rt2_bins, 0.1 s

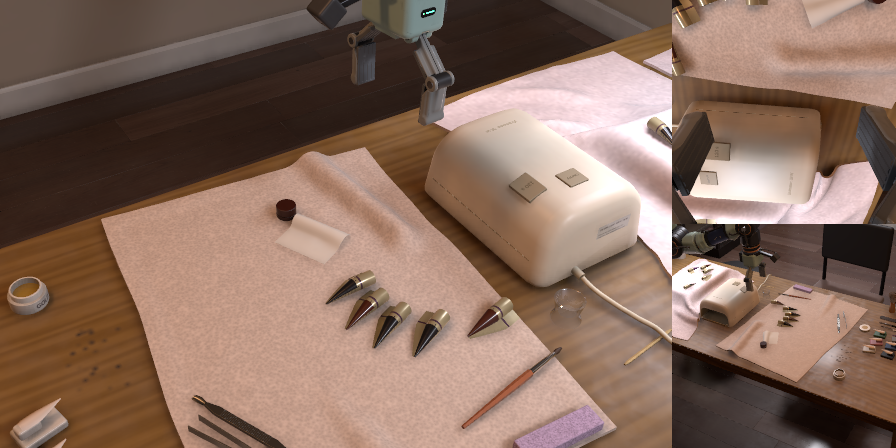R 437 109 200, 5 3 -100, 11 -99 -3, 96. Base. Camera 880 713 650, -40 -66 -64, -85 52 0

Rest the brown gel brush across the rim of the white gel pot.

0 128 128 122 128 128 128 0 128 128 128
